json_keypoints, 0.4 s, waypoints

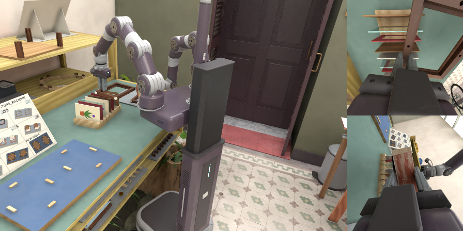R 349 0 180, 11 99 -1, -1 1 100, 49. L 503 174 186, -1 -1 -100, -96 -29 1, 15. Base. Camera -789 947 786, 60 -65 -46, -71 -70 6
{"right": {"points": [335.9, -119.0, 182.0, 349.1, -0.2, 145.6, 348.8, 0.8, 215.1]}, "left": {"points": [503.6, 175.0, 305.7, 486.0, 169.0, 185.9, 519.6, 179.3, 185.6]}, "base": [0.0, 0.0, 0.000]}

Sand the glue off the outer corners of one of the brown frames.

{"right": {"points": [356.3, -136.4, 181.2, 369.1, -17.5, 149.2, 368.8, -16.7, 210.3]}, "left": {"points": [458.6, 194.2, 306.7, 451.2, 184.6, 186.8, 462.8, 201.3, 186.5]}}
